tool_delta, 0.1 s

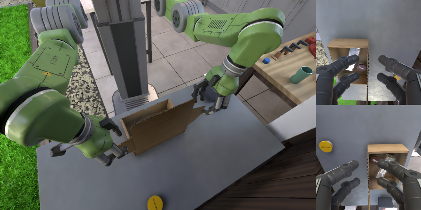R -114 421 130, 23 97 12, -46 0 89, 32, tips 18 -24 147, 18 24 147, -18 24 147, -18 -24 147. L 169 423 274, -23 97 -11, 45 0 -89, 33, tips 19 25 146, 18 -24 146, -18 -24 147, -18 25 146. Base. Camera 1449, 2 85 53, 100 -2 0

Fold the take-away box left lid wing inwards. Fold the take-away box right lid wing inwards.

R500499522500500500492t500504500i500496500m500496500r500505500 L500501520500500500491t500496500i500505500m500504500r500495500 B500500500
